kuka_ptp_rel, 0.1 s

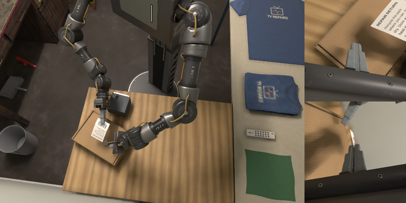R joints 46 13 -103 81 30 -30 -23, 572 77 185, 74 59 -33, 37 5 93, 0. L joints 53 29 -71 63 -46 -10 53, 640 187 128, 32 -42 -85, -80 -60 0, 0. Torso joints 931. Base. Camera 693 493 1295, -31 -23 -92, -60 80 1

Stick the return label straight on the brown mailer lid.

R: PTP_REL {A1 -0.40, A2 -1.39, A3 0.69, A4 -3.46, A5 -0.79, A6 1.56, A7 1.29}
R: GRIP(0.0)
